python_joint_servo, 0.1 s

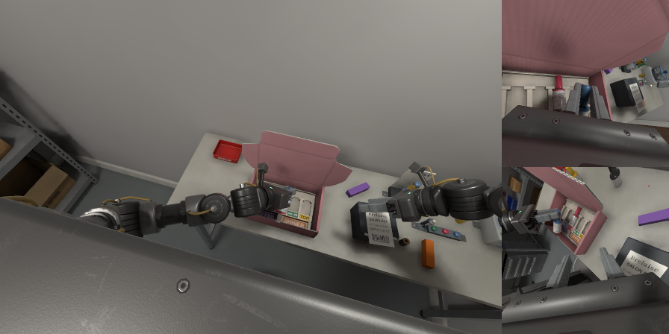R joints 77 59 -113 108 -26 10 -86, 449 -244 192, 8 66 -75, 66 -60 -46, 53. L joints 20 21 -67 103 2 -43 65, 473 -19 124, 61 -54 -58, -34 -84 43, 18. Torso joints 913. Base. Head 15 58. Camera 116 18 795, 52 14 -84, 26 -97 0
right.servo_j([1.337, 1.025, -1.972, 1.879, -0.459, 0.175, -1.495])
right.gripper.move(0.053)
left.servo_j([0.351, 0.372, -1.161, 1.802, 0.039, -0.759, 1.142])
left.gripper.move(0.018)
torso.move(0.913)
base.move(0.000, 0.000, 0.000)
head.move(0.261, 1.005)

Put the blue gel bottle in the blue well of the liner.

right.servo_j([1.326, 1.138, -1.963, 1.874, -0.433, 0.055, -1.447])
right.gripper.move(0.055)
left.servo_j([0.439, 0.286, -1.053, 1.695, -0.274, -1.070, 1.323])
left.gripper.move(0.000)
head.move(0.263, 1.004)
